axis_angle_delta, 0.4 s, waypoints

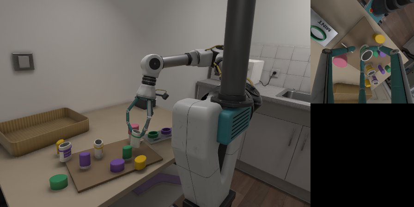R 399 -106 113, -5 25 -97, -13 96 25, 52, tips 0 -32 199, 28 16 199, -28 16 199. Camera -140 418 497, 62 -71 -32, -74 -67 6

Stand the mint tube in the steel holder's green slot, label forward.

position: 0.5 -1.2 1.1; rotation: -0.21 -0.01 0.98 28.5; gripper: 4.9; thumb: 0.0 0.0 0.0; index: -0.3 -0.1 -0.1; middle: 0.2 -0.1 0.0
